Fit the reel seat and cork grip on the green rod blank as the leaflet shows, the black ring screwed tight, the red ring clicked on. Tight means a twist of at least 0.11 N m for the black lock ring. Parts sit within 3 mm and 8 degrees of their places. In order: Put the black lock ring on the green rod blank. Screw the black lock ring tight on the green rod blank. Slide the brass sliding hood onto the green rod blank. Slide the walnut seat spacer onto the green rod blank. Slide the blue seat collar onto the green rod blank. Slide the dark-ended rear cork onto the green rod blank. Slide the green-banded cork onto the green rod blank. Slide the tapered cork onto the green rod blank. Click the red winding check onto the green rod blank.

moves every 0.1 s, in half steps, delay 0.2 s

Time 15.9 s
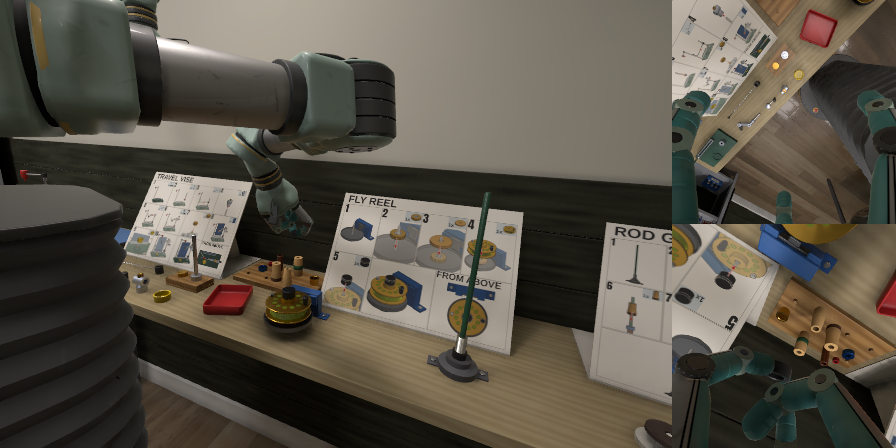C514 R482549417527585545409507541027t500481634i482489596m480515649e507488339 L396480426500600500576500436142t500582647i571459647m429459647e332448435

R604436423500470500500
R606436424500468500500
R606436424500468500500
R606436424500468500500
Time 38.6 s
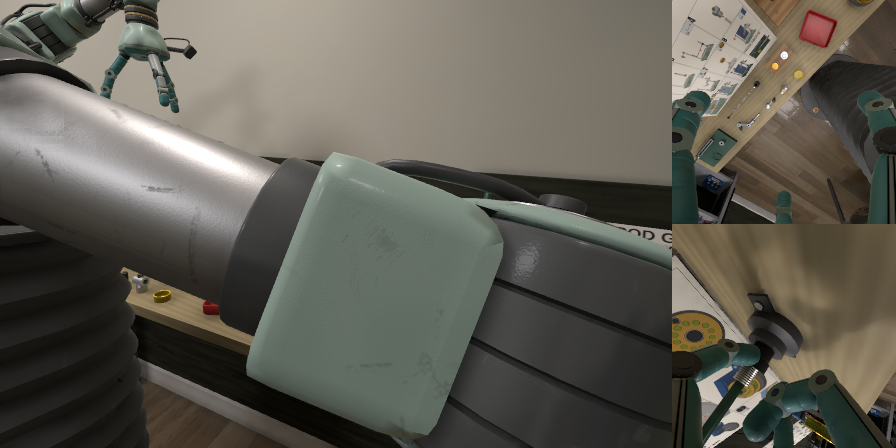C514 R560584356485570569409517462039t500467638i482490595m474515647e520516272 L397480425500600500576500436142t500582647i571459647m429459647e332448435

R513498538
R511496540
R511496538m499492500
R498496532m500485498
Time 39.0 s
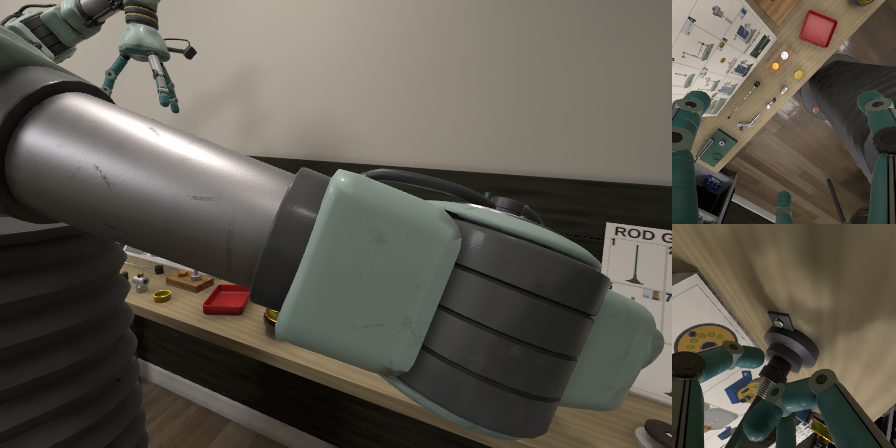C514 R566585359484570569409517462038t500472637i482490595m474520647e520518282 L397480426500600500576500436142t500582647i571459647m429459647e333448435

R469498523m504482497
R444498510m507483495
R444496492m503500500
R462492478i499500501m500508502
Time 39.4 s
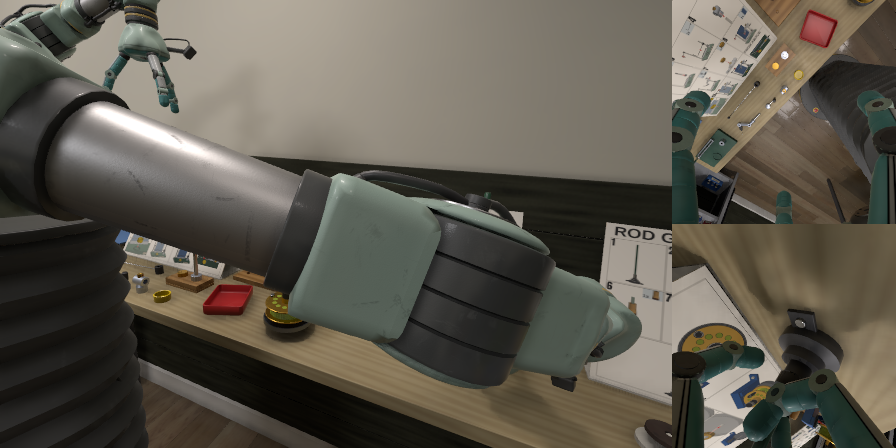C514 R566585365484570569409517462036t500472637i482490595m472509646e520518287 L397480426500600500576500436142t500582647i571459647m429459647e332448435

R479494470i498501501m498512503
R487496462i499500500m498508501
R486498457
R487498455
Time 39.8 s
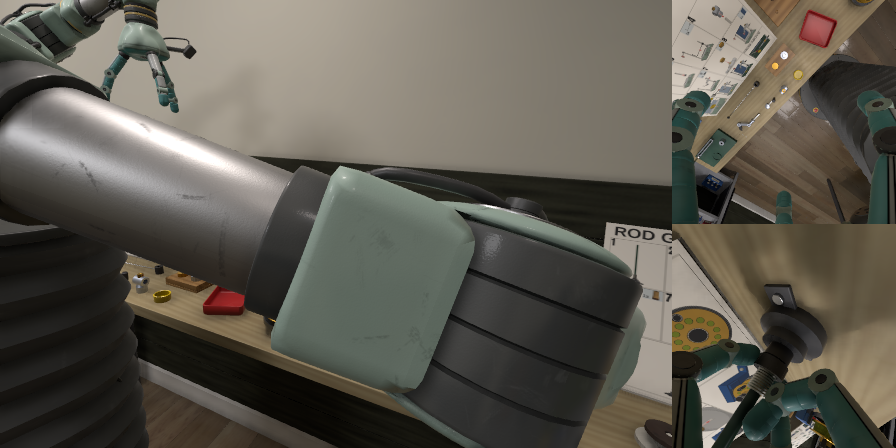C514 R560584362484570569409517462038t500466639i482490596m475511646e520517277 L397480425500600500577500436142t500582647i571459647m429459647e332448435

R511498464t500508497
R538498479
R545496503
R533496525
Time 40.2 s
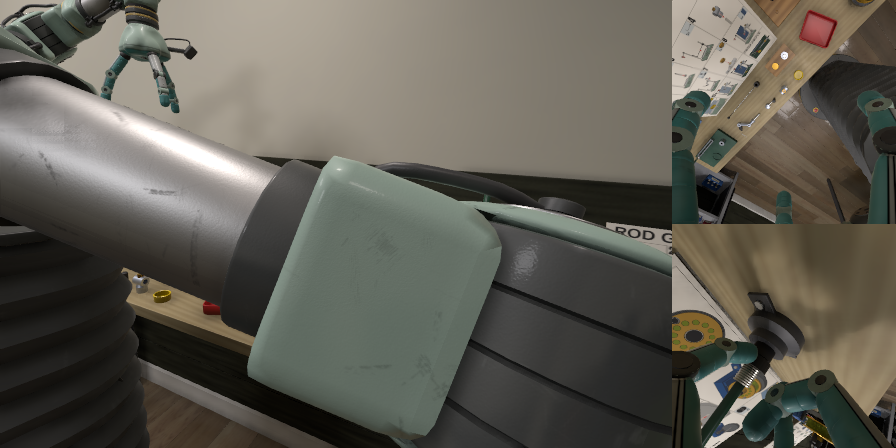C514 R560585356484570569409517462040t500467638i482490595m474515646e520516271 L397480425500600500576500436142t500582647i571459647m429459647e332448435

R517498537
R511498540
R511496538m499496501
R508498535m500488500
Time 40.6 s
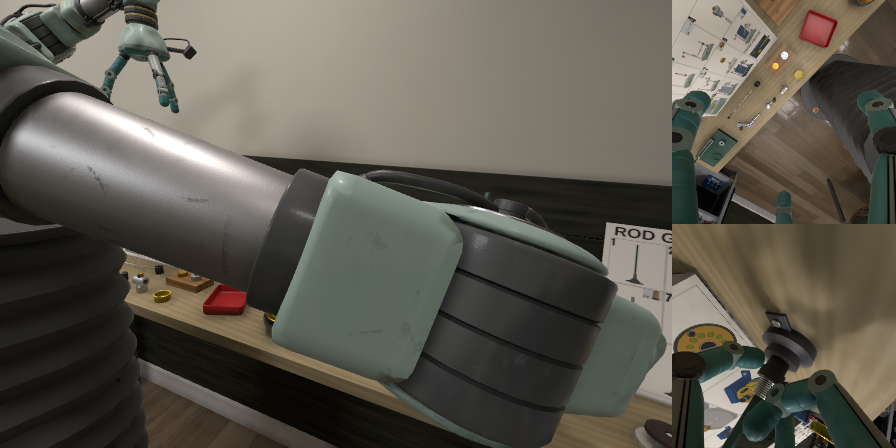C514 R566585358484570569409517462037t500472637i482490595m474518646e520518281 L397480426500600500576500436142t500582647i571459647m429459647e333448435

R485498527m503483498
R456496520m507481496
R441496504m505492497
R452494486m501505500
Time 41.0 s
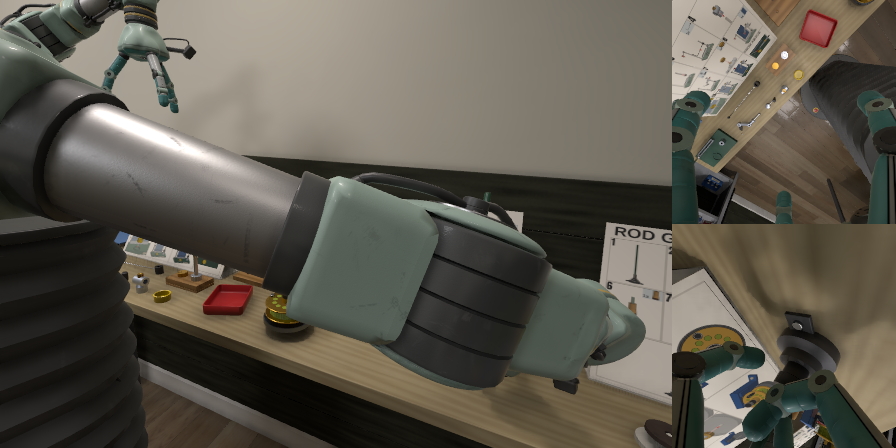C514 R567585363484570569409517461039t500472637i482490595m471516648e520519288 L397480426500600500576500436142t500582647i571459647m429459647e332448435

R467494475m498510502
R484496465m498510502
R486498459
R485498455m499503500
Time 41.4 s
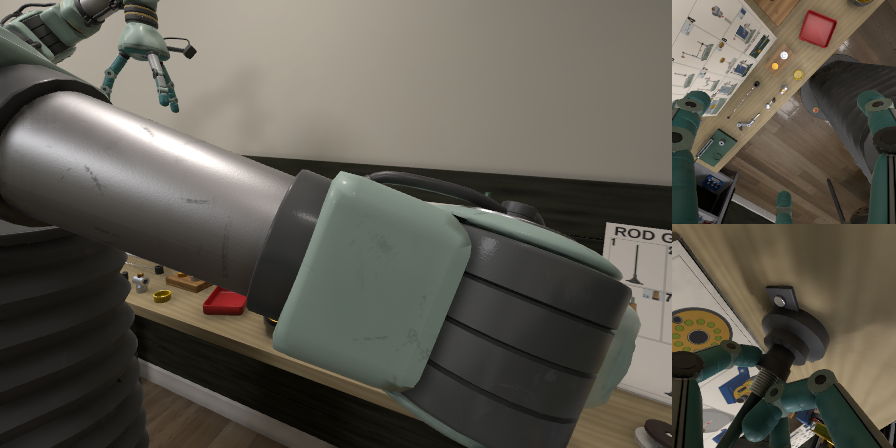C514 R560585363484570569409517462037t500468638i482490595m476509646e520517278 L397480425500600500576500436142t500582647i571459647m429459647e332448435

R496498460
R524498469
R542498482
R537496491
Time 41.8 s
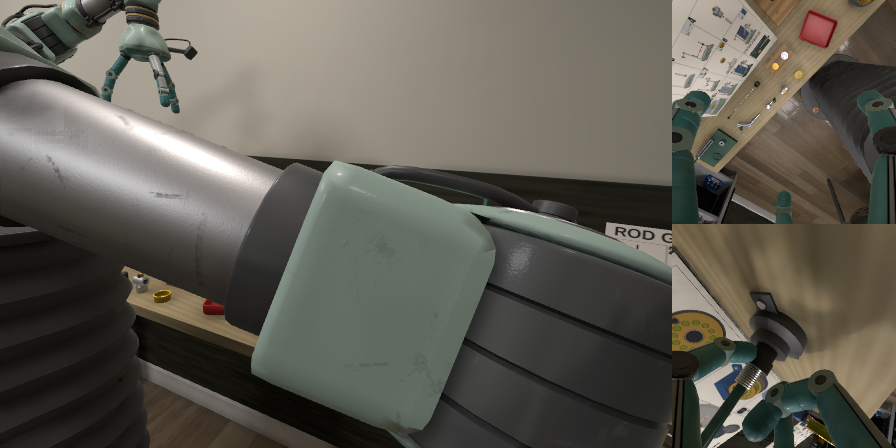C514 R560585358485571569409517462042t500463640i482490595m474515647e520516272 L397480426500600500577500436142t500582647i571459647m429459647e332448435

hold
hold
hold
hold
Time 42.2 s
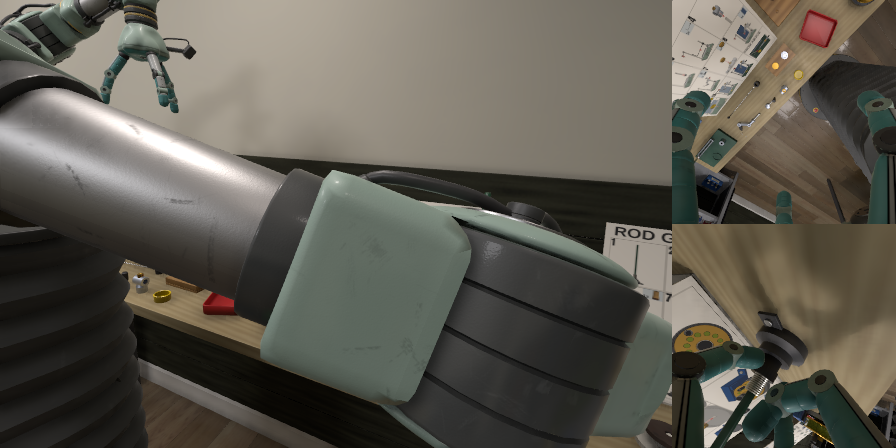C514 R565585355484570569409517462037t500472637i482490595m474515646e520518277 L397480426500600500576500436142t500582647i571459647m429459647e332448435

hold
hold
R500498515
R501500529
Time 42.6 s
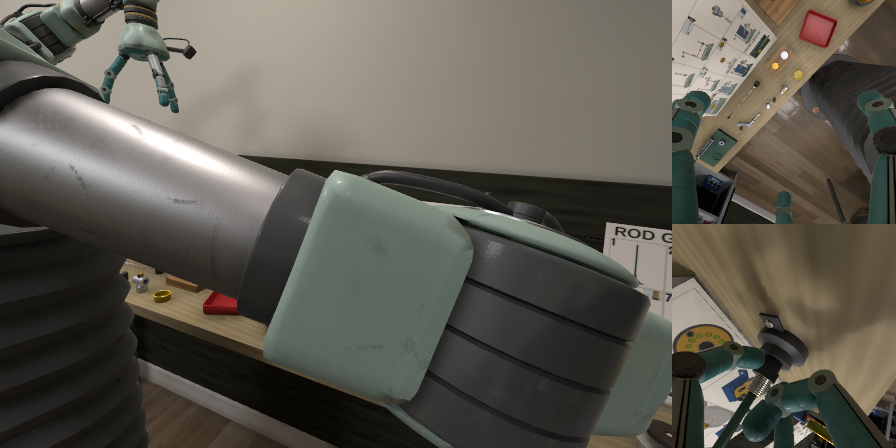C514 R565585354484570569409517462036t500472637i482490595m474515646e520517277 L397480425500600500576500436142t500582647i571459647m429459647e332448435

R504500540
R506498543
R511496540m498496501
R509496537m497488501
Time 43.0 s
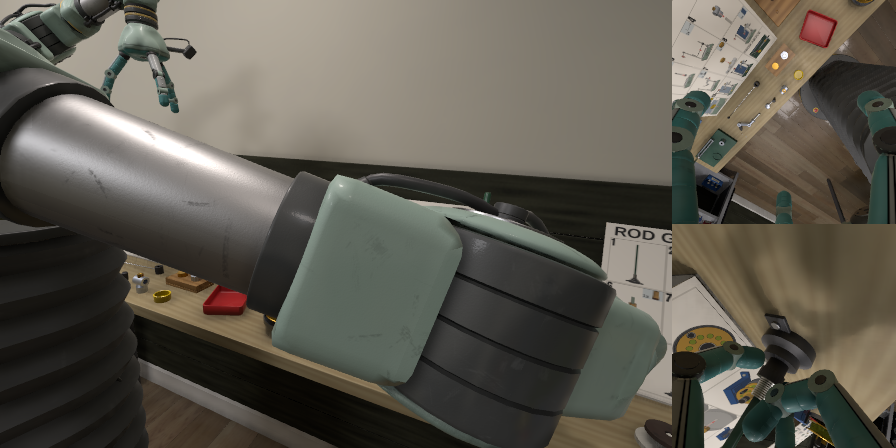C514 R566585358484570569409517462037t500472637i482490595m475518646e520518281 L397480425500600500576500436142t500582647i571459647m429459647e332448435

R486498531m500484500
R456498520m505481497
R439496503m504494498
R453494484m501504500
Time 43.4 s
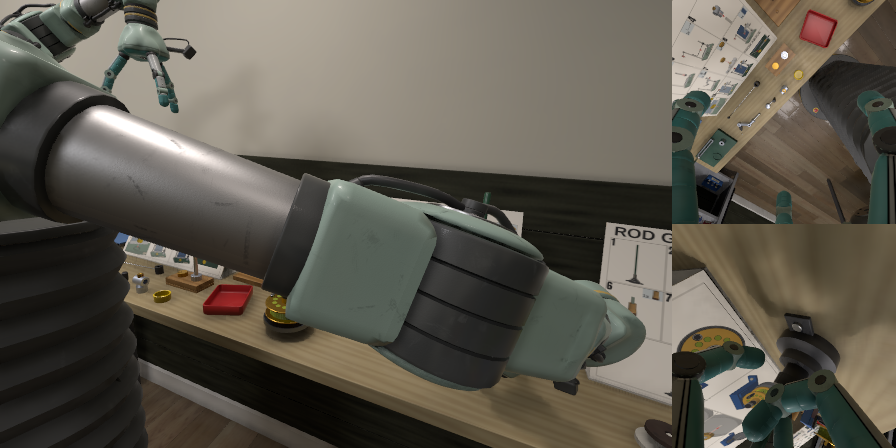C514 R567585364484570569409517462038t500472637i482490595m471513648e520519289 L397480426500600500576500436142t500582647i571459647m429459647e332448435

R467494475m500509501
R484496467i500501501m499508501
R485498461
R484498457t500507497
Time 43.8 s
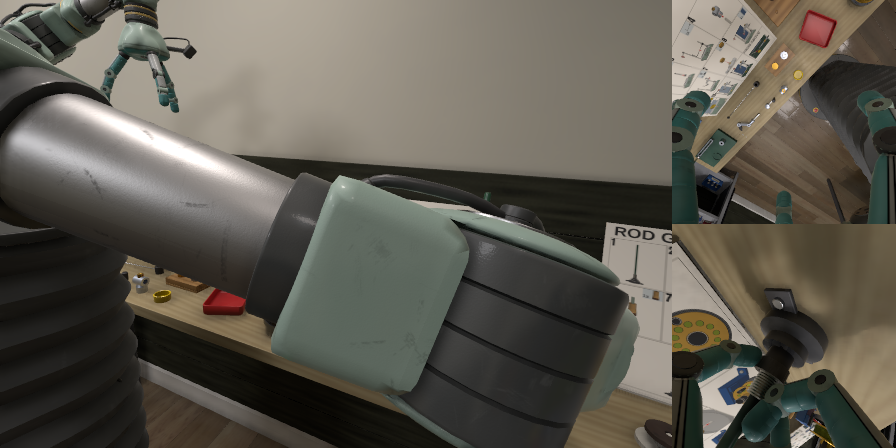C514 R560585363485570569409517462037t500468638i482490595m475511646e520518278 L397480425500600500576500436142t500582647i571459647m429459647e332448435

R497498456
R526498463i500499500
R543498484
R540496512
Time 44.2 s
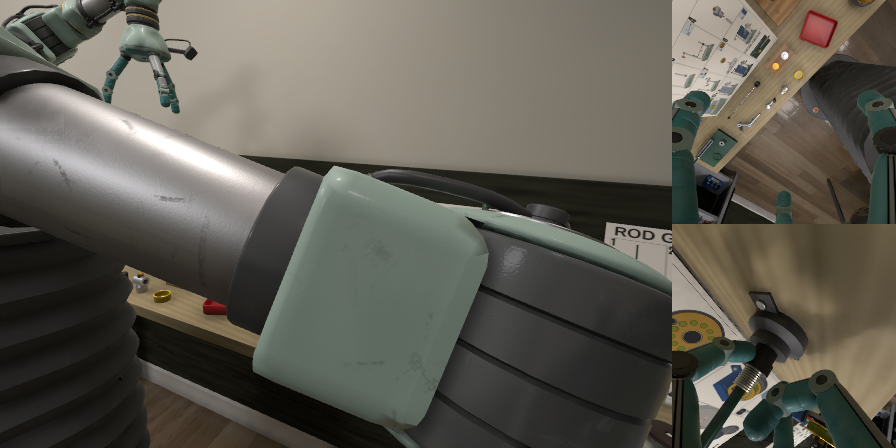C514 R560585358485571569409517462042t500462640i482490596m474514647e519517272 L397480426500600500577500436142t500582647i571459647m429459647e332448435

R525496531
R512496540
R511496540
R512496540m497493500
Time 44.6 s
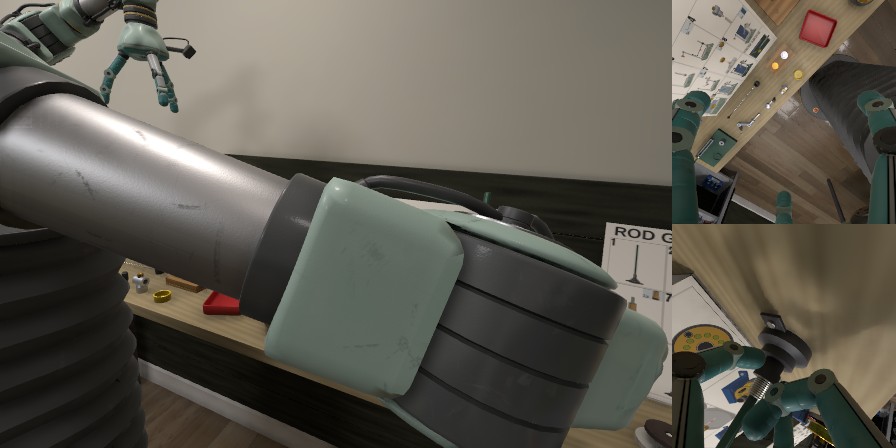C514 R566585357484570569409517462036t500472636i482489596m475516647e520518280 L397480425500600500576500436142t500582647i571459647m429459647e332448435

R502496533m497486499
R473496524m501484497
R445498513m504485496e502488445
R443496496m503500499
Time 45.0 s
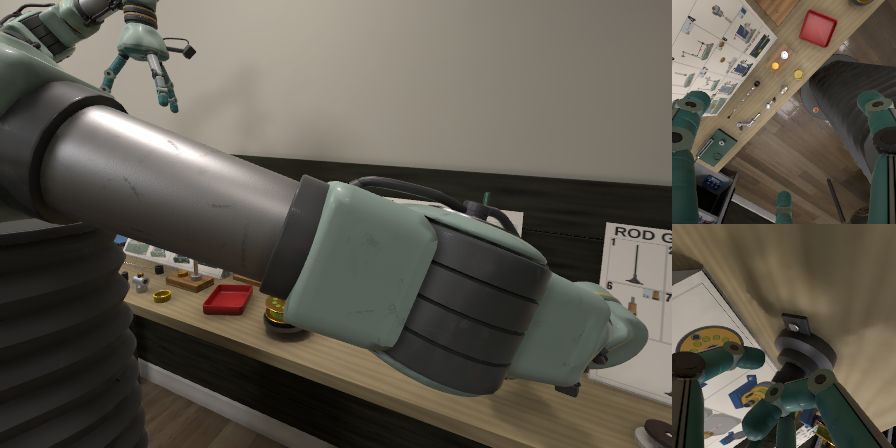C514 R567585363484570569409517461039t500472636i482489596m471516648e520519289 L397480425500600500576500436142t500582647i571459647m429459647e332448435

R458494479i500501500m502507501
R474494473i499503500m500510502
R485496463
R486498459i500501500
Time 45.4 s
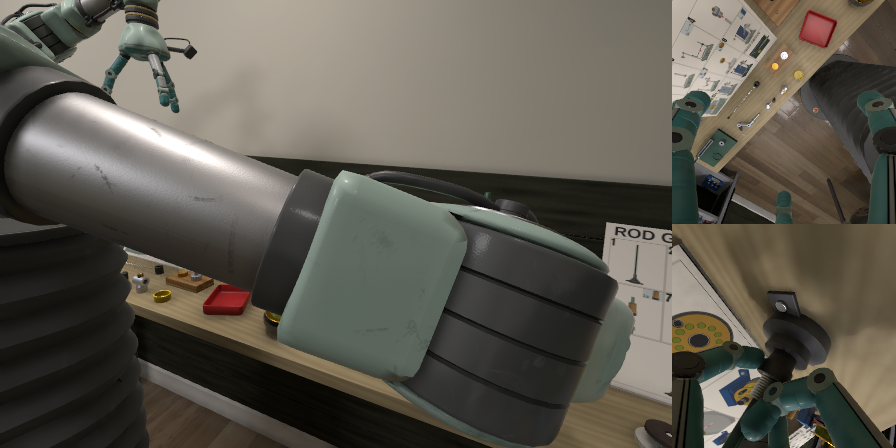C514 R561585364485570569409517462036t500470637i482489595m474508645e520517279 L397480425500600500576500436142t500582647i571459647m429459647e332448435

R485498453i500499500
R506500458m500501500
R534498471
R535494492491500502500
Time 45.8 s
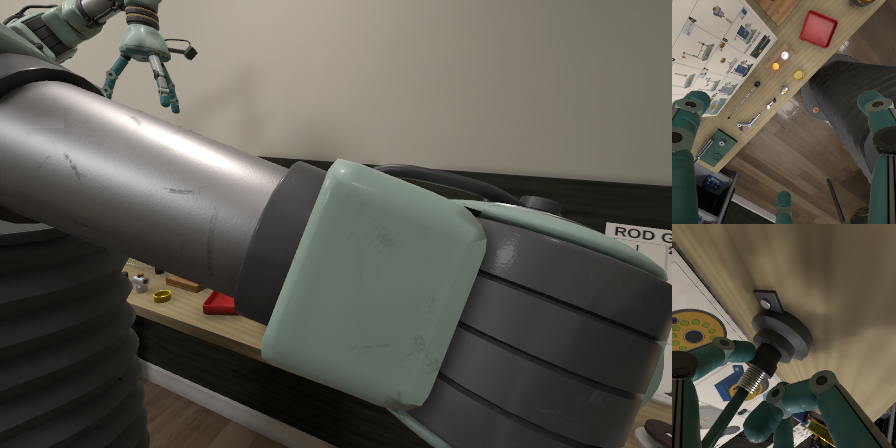C514 R560585358485571569409517462042t500463639i482491595m474514646e520516273 L397480426500600500577500436142t500582647i571459647m429459647e332448435

R516490510481500503500
R495490519474498506500
R492488523476496506500
R495486521479496509500
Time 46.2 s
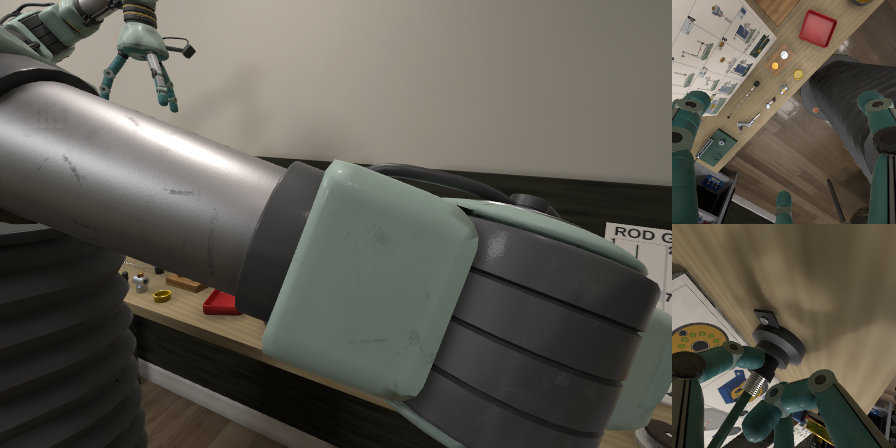C514 R564585355484573567409515461036t500472636i482490595m474515646e520516277 L397480425500600500576500436142t500582647i571459647m429459647e332448435

R499484520482496508500
R498486516486498507500
hold
hold
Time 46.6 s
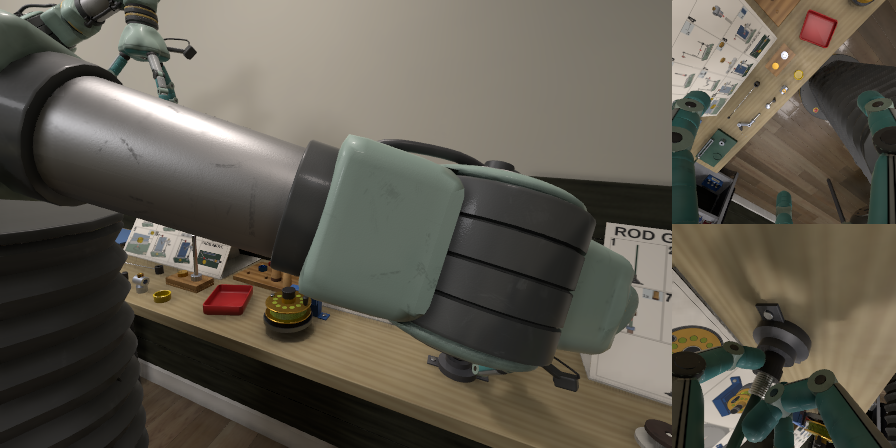C514 R563584359479580556409505458036t500472636i482490595m474515646e522513286 L397480425500600500576500436142t500582647i571459647m429459647e332448435

hold
hold
Rt500517498m507496502
Rt500514501
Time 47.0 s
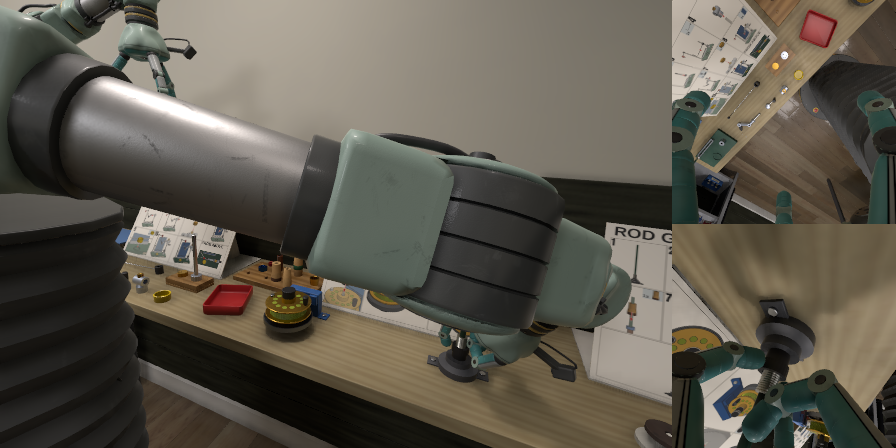C514 R563583360477581553409502458036t500472636i482490595m474515646e522512290 L397480426500600500576500436142t500582647i571459647m429459647e332448435

Rt500513501m507496502
Rt500516498m507495501
R490502499500498500500t500518494
Rt500521490m507492500
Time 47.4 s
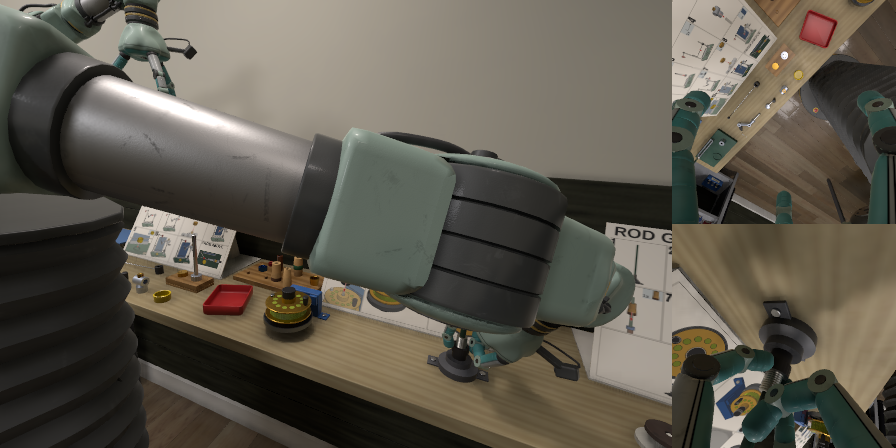C514 R564583360478581554409503458028t500481639i482490595m477515650e522512290 L397480425500600500576500436142t500582647i571459647m429459647e332448435

Rt500521489m509489498
Rt500521489
Rt500520490
hold
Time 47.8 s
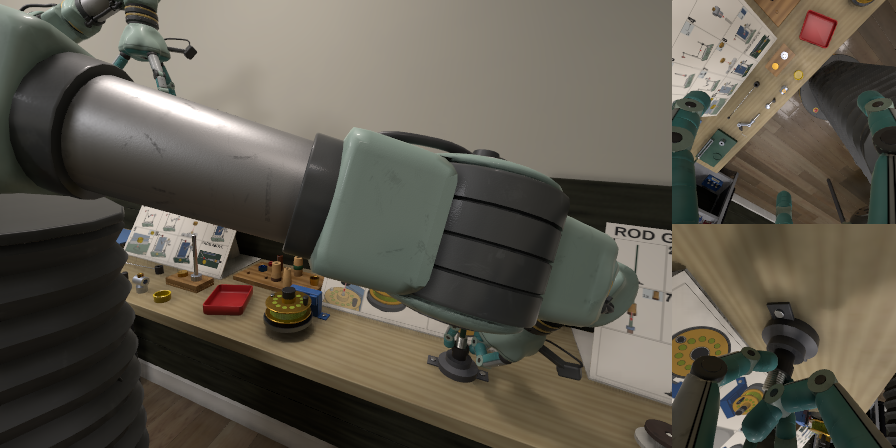C514 R565582360478581554409504458027t500485641i482490595m477517653e522512290 L397480425500600500576500436142t500582647i571459647m429459647e332448435

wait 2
R481508501497510503500
R477508500497520503500
R475508500498530501500
R475508500500534502500
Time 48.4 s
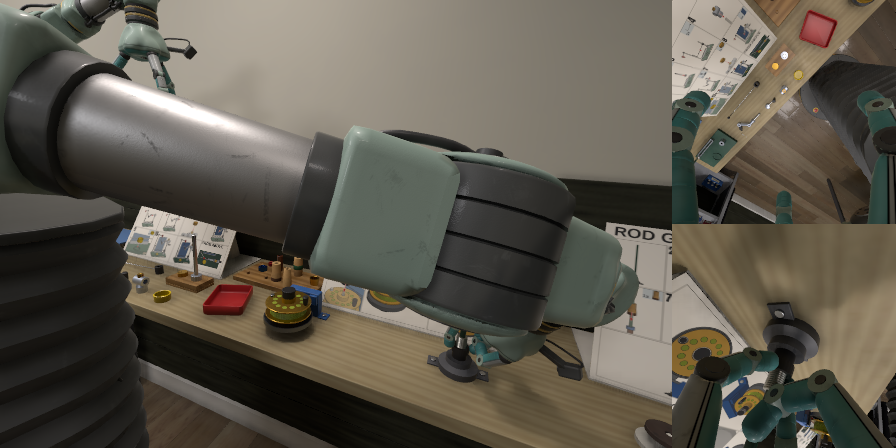C514 R565582360480581555408504461026t500485642i482490595m477517653e522511289 L397480425500600500576500436142t500582647i571459647m429459647e332448435

R475508500500534502500
R475508500499534504500
R475508500497534503500
R475508500497536503500
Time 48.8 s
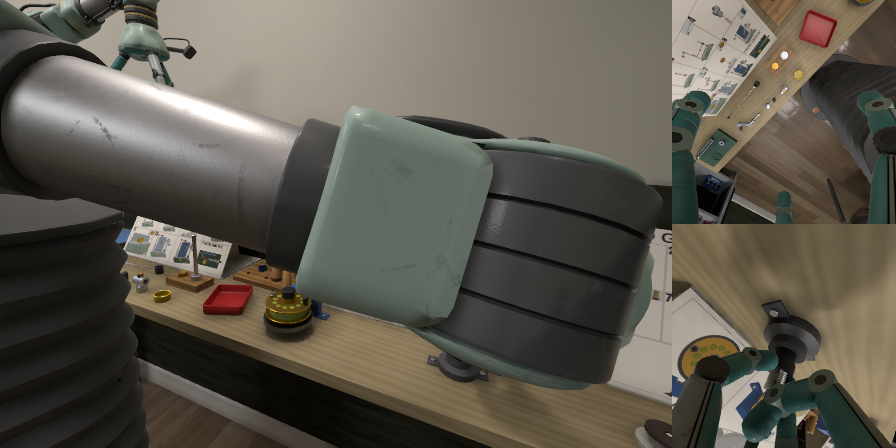C514 R564582360491581558402504480026t500485643i482490595m479516652e522510279 L397480425500600500576500436142t500582647i571459647m429459647e332448435

R475508500497536503500
R477508500499536504500
R477508500499536504500
R477508502499534504500
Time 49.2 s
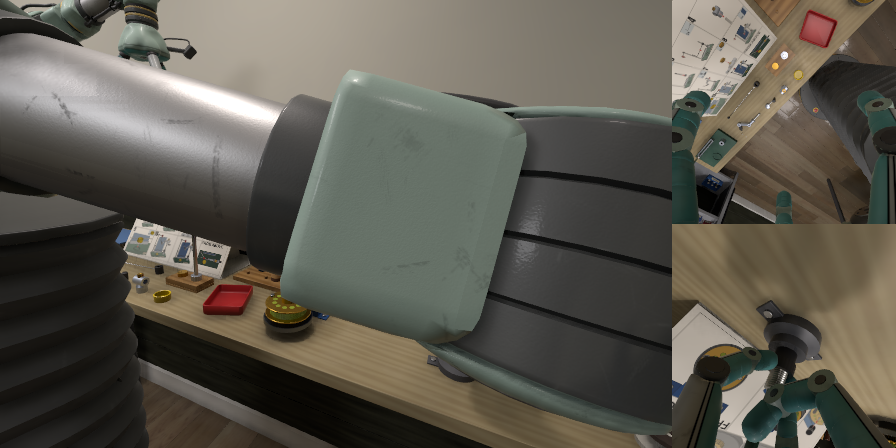C514 R563582360503581558400504500025t500484643i482490595m480516652e522508273 L397480425500600500576500436142t500582647i571459647m429459647e332448435

R477508500499524504500
hold
hold
hold
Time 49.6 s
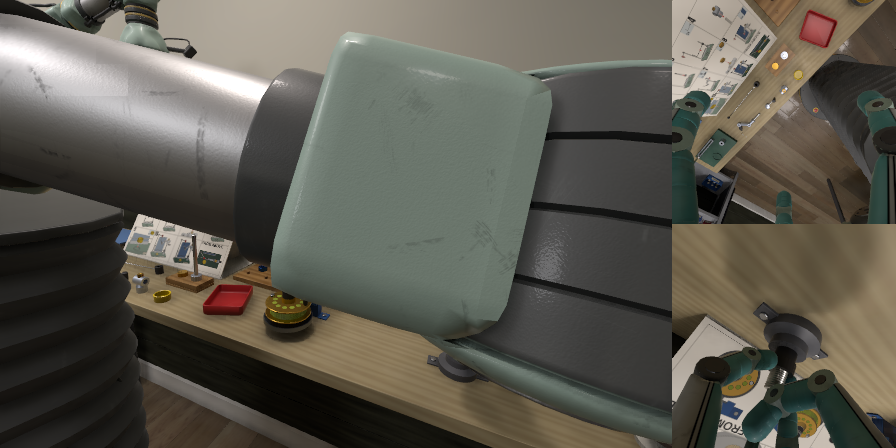C514 R563582360513581558402504518025t500484644i482490595m481517652e522506270 L397480425500600500576500436142t500582647i571459647m429459647e332448435

hold
hold
Rt500487500m494504500
Rt500489500m491501499
Rt500489499m490499498
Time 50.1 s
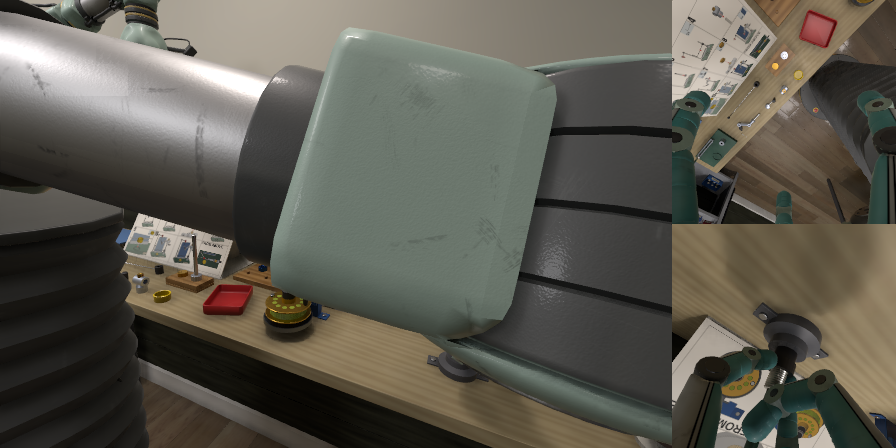C514 R563582360514580558402503519025t500484644i482490595m481517652e522506270 L397480425500600500576500436142t500582647i571459647m429459647e332448435

Rt500489498m491501498
Rt500489498m497501497
Rt500493498m500500497
Rt500499499
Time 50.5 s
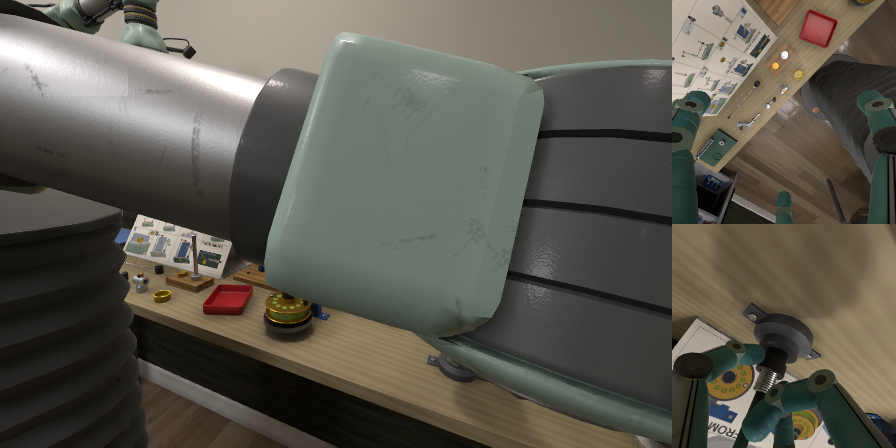C514 R561583360512581557402502518040t500469642i482490595m471517650e522506270 L397480426500600500577500436142t500582647i571459647m429459647e332448435

hold
R498496500t500502499m500500499
hold
Rt500501499
hold
Rt500501500
hold
R489494493t500501499
R476488480
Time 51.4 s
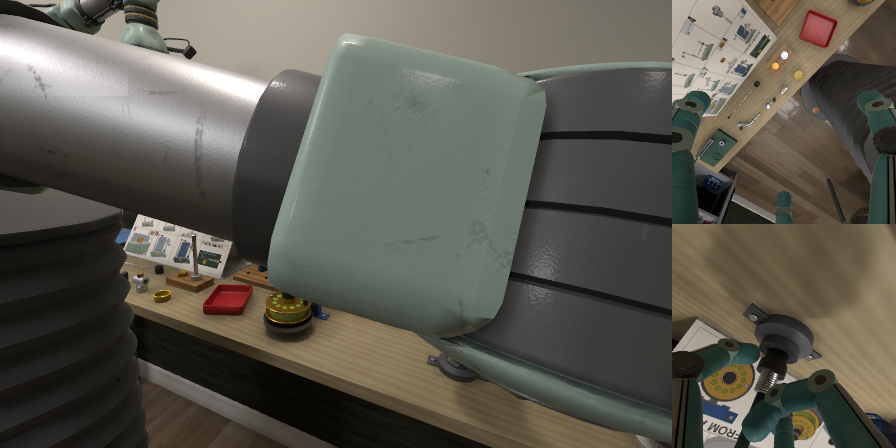C514 R561583360512581557402502518041t500467640i482490595m472516647e522506270 L397480426500600500576500436142t500582647i571459647m429459647e332448435

R455482466
R431474456t500501499
R411472477500502500500
R398472520e500486492
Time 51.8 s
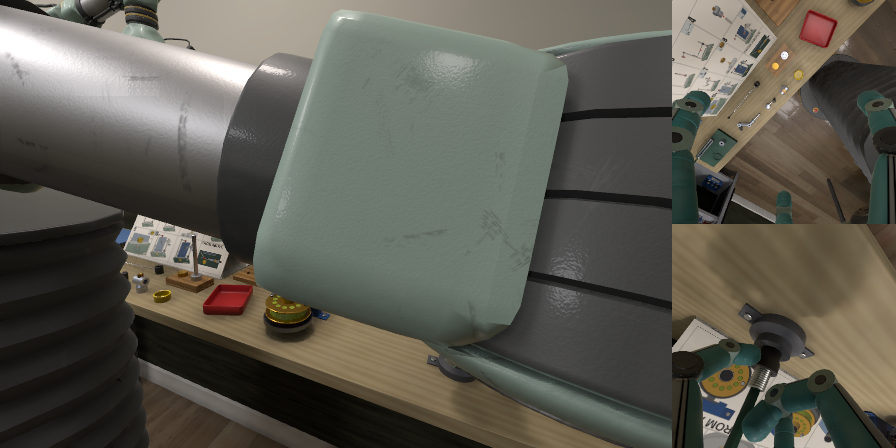C514 R559583359512581557402502518041t500468639i482490595m472516647e521505267 L397480426500600500576500436142t500582647i571459647m429459647e332448435

R391478563500502500500e509496531
R391480588500502500500e513506561
R392482599500504500500e514514576
R392480599e512516590
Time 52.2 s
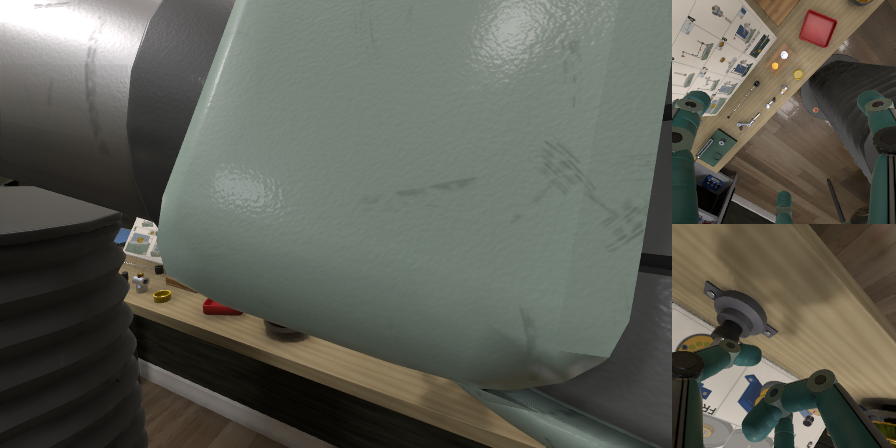C514 R543578358513581557402502519040t500469638i482490595m472516647e521502262 L397480425500600500577500436142t500582647i571459647m429459647e332448435

R392480599500504500500
R392478599
R392480599502504500500
R392482599502504500500e494520620
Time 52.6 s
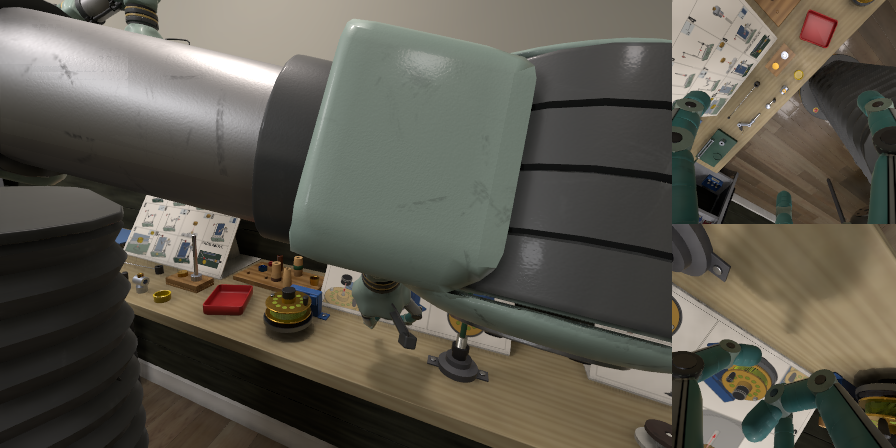C514 R526576375514582556402502521040t500469638i482490595m472516647e523505275 L397480426500600500576500436142t500582647i571459647m429459647e333448435

R396482600501512502500e487514631
R404480603499522504500
R417480601499532504500
R433482594500540506500
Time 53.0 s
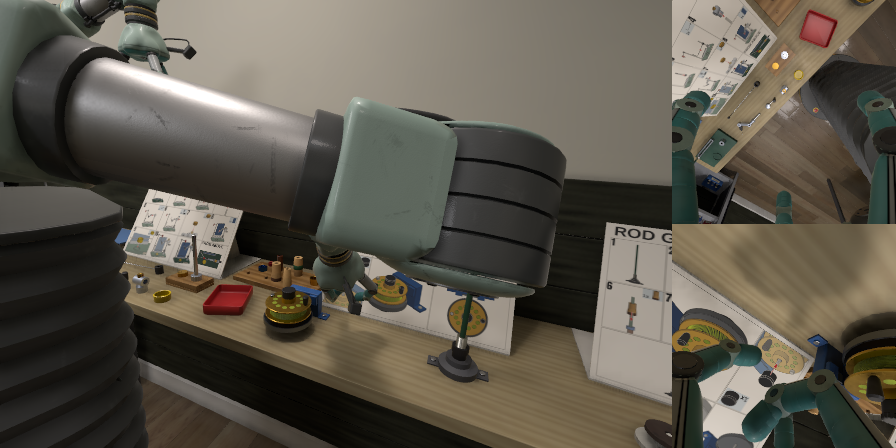C514 R509573391515581556403502524040t500469638i482490595m472516647e522508294 L397480426500600500576500436142t500582647i571459647m429459647e332448435

R448486584500546506500
R460488575500550506500
R471490567500550506500
R477490560500550506500e448498598
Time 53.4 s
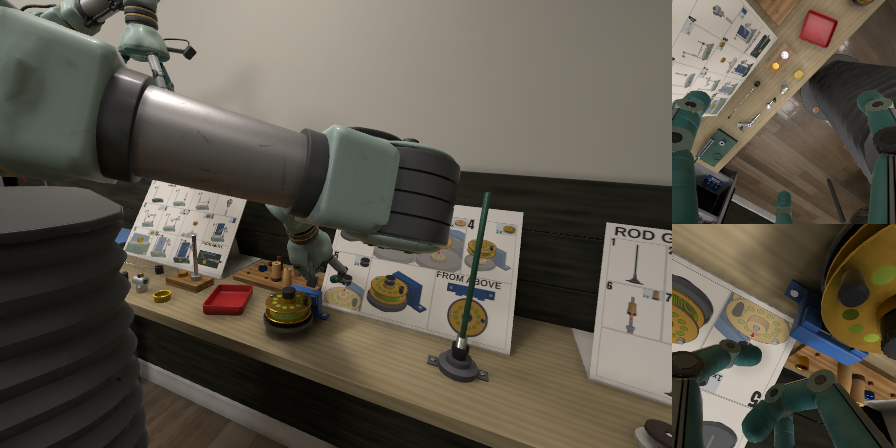C514 R497571407524582552410499543040t500469638i482490595m472516647e517510316 L396480426500600500576500436142t500582647i571459647m429459647e332448435

R481490557500550506500e448492590
R484490554499550506500
R487490552499550506500
R487492552499550506500
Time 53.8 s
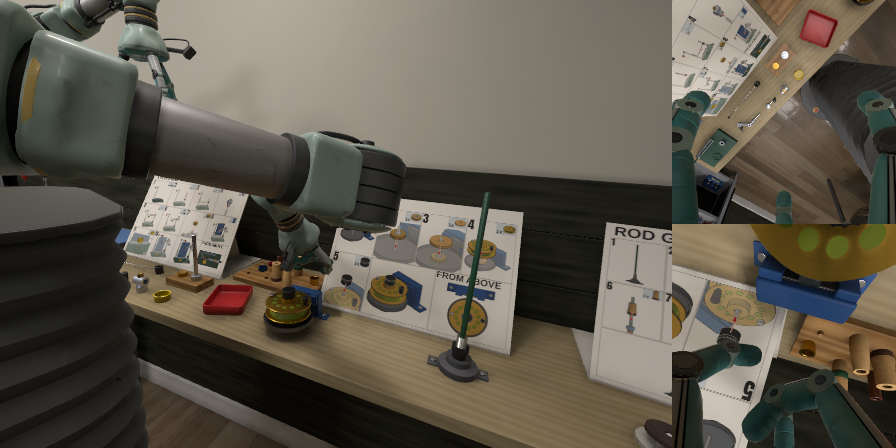C514 R493570418534583543426496567040t500469638i482490595m472516647e509510333 L396480426500600500576500436142t500582647i571459647m429459647e332448435

R489492553500550506500
R489492551500550506500
R489498551500548506500e422494573
R489508551500548506500e413492575
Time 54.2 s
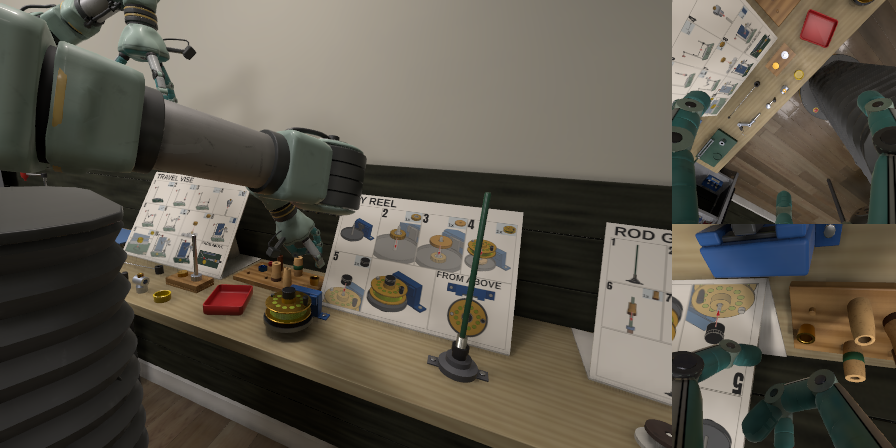C514 R491569427542585531448494585040t500469638i482490595m472516647e499509347 L396480426500600500576500436142t500582647i571459647m429459647e332448435

R491520545500542506500
R492534531501532504500
R496534516
R499524504502508500500
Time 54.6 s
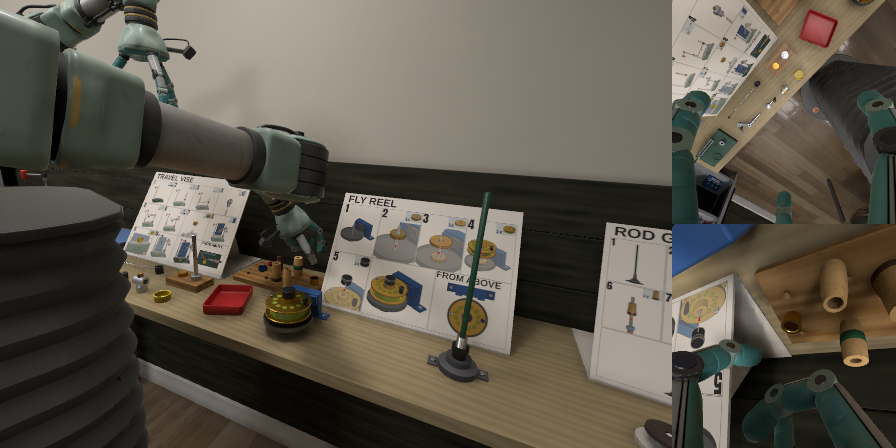C514 R490570436546587519473493596040t500469638i482490595m472516647e486508358 L396480426500600500576500436142t500582647i571459647m429459647e332448435

hold
hold
R499498498500500500500
R499496498
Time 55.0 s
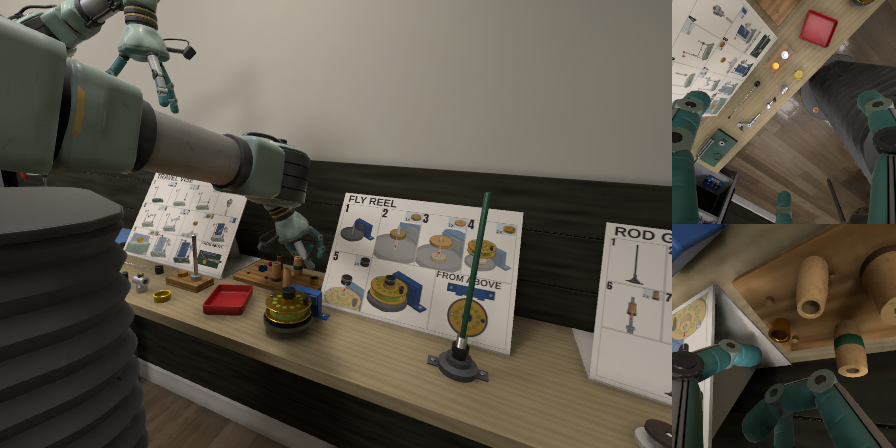C514 R490575438546587515482492598040t500469638i482490595m472516647e480511361 L396480426500600500576500436142t500582647i571459647m429459647e333448435

hold
R501498496
R499514496
R499532496e484512506
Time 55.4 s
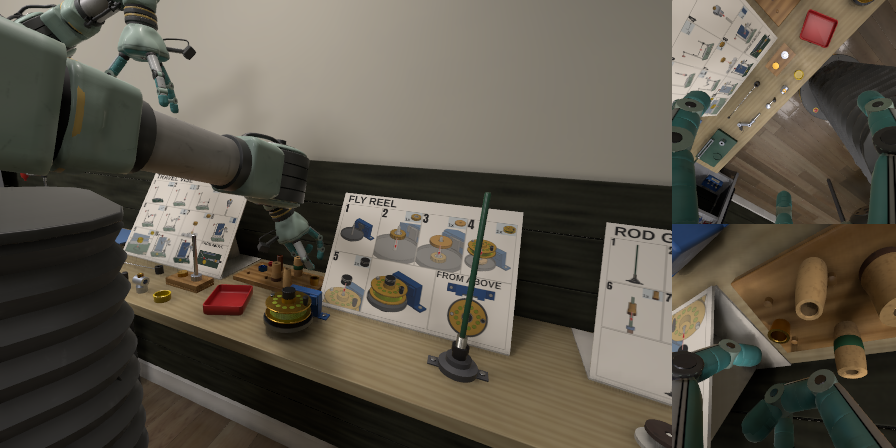C514 R489575438546587515482492598040t500469638i482490595m472516647e480511362 L396480426500600500576500436142t500582647i571459647m429459647e333448435

R497550495
R499556496
R499552496
R501542496
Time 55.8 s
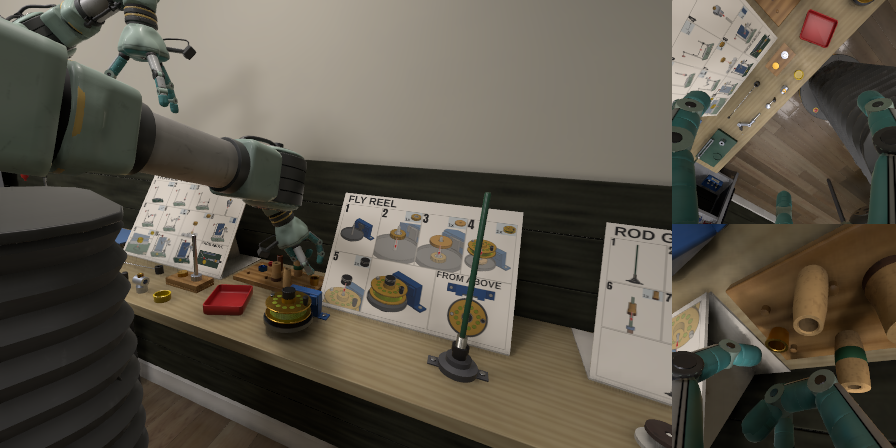C514 R489580438546587515482493598040t500469638i482490595m472516647e479512362 L396480426500600500576500436142t500582647i571459647m429459647e333448435

R501524496
hold
hold
hold
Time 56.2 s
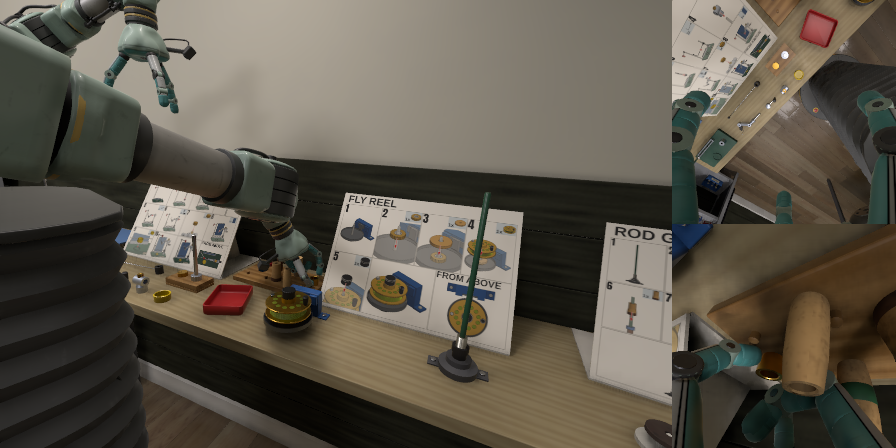C514 R489588438546588515482493598040t500469638i482490595m472516647e476517362 L396480426500600500576500436142t500582647i571459647m429459647e333448435

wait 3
R501496494t500499499
Rt500498499
Rt500499499
R501496496t500501499
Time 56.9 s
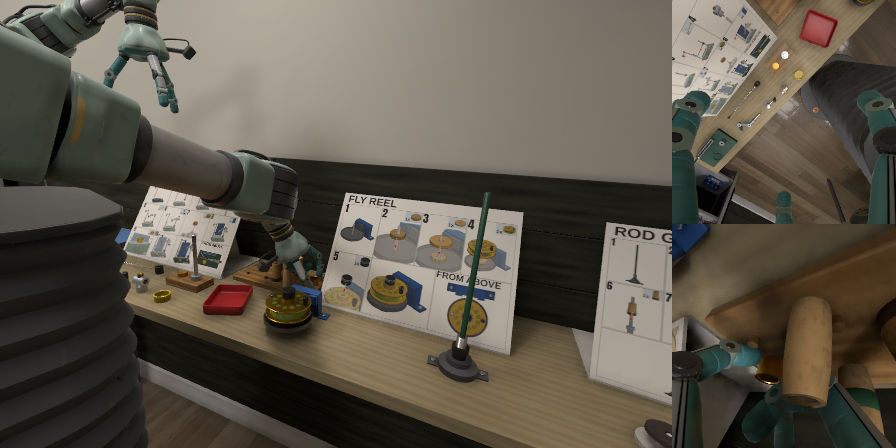C514 R489588438546588515482493598040t500468638i482490595m472516647e476517362 L396480426500600500576500436142t500582647i571459647m429459647e333448435

Rt500502500
hold
Rt500509499m504497500
Rt500509499m503498501
Rt500508499m503498501
Rm504498501
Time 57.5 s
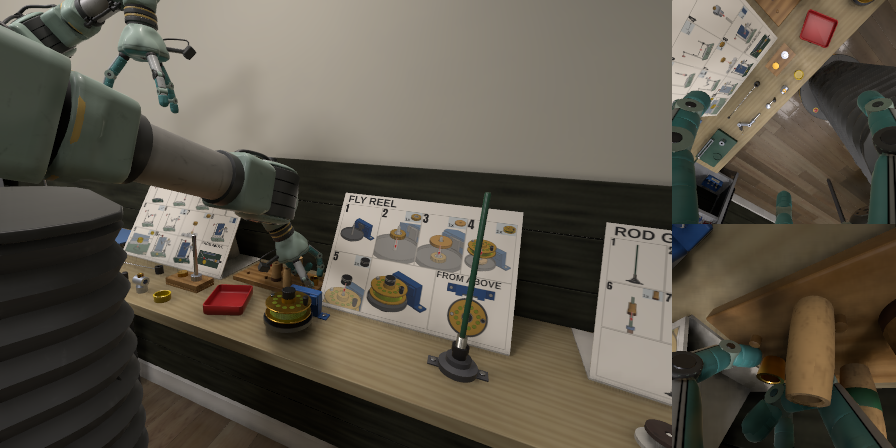C514 R490588438546587515482492598038t500471637i482490595m473516647e476517362 L396480426500600500576500436142t500582647i571459647m429459647e333448435

hold
Rm504498501
hold
Rt500500501m504498501
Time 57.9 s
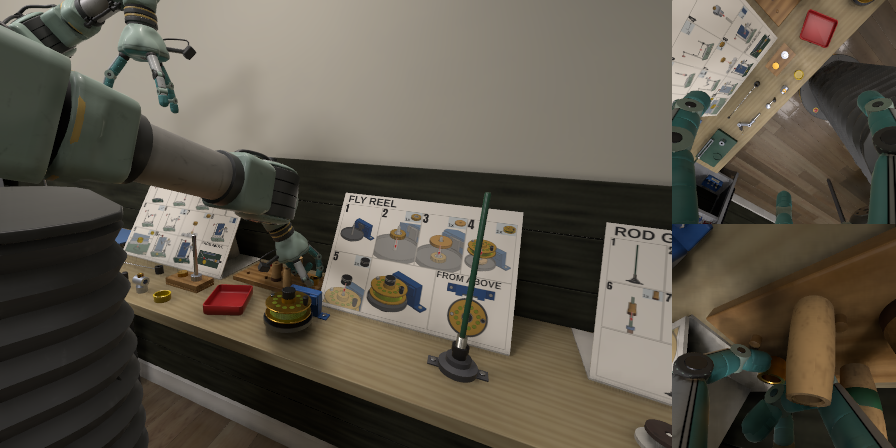C514 R490588438546587515482492598030t500478636i482490595m476514648e476517361 L396480426500600500576500436142t500582647i571459647m429459647e333448435

hold
Rm505498500
hold
Rm504499499
